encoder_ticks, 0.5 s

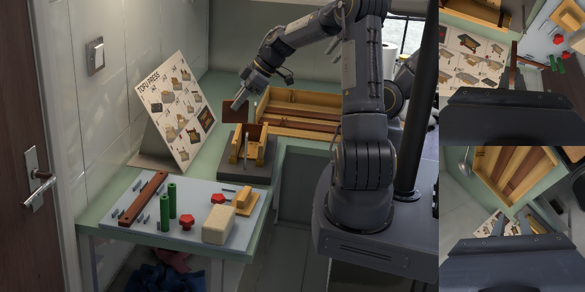R joints 3 -39 -23 123 -30 54 -77, 251 -433 1114, 50 -16 -85, -68 54 -50, 29. L joints -74 51 -33 88 -25 55 87, 455 -89 1034, 50 25 -83, -44 90 1, 9. Torso joints 525. Base. Camera 2 1231 1598, 32 -84 -45, -93 -37 3
2081,1608,1791,3450,1707,2662,1175,29,1206,2628,1672,3047,1762,2671,3035,9,525,0,0,2048

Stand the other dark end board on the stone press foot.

2081,1607,1791,3450,1707,2663,1175,29,1182,2682,1718,3096,1740,2538,3026,8,525,0,0,2048
